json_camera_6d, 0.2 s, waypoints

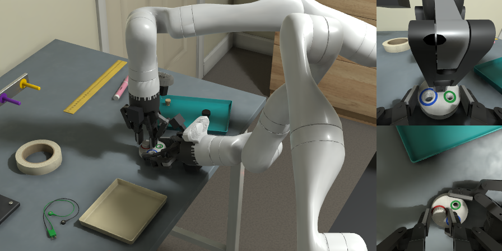R -107 31 1593, 0 80 59, 88 28 -38, 31. L -80 60 1593, -79 0 61, 53 -50 69, 69. Camera 1813, 0 -81 -59
{"right": {"position": [-0.107, 0.031, 1.593], "rotation": [0.475, -0.521, 0.709, 0.880, 0.285, -0.381], "gripper": 0.031}, "left": {"position": [-0.080, 0.060, 1.593], "rotation": [-0.306, -0.866, -0.395, 0.528, -0.500, 0.687], "gripper": 0.069}}

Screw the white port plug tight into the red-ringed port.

{"right": {"position": [-0.107, 0.031, 1.593], "rotation": [0.257, -0.573, 0.778, 0.966, 0.156, -0.204], "gripper": 0.031}, "left": {"position": [-0.080, 0.060, 1.593], "rotation": [-0.308, -0.865, -0.396, 0.527, -0.502, 0.686], "gripper": 0.060}}
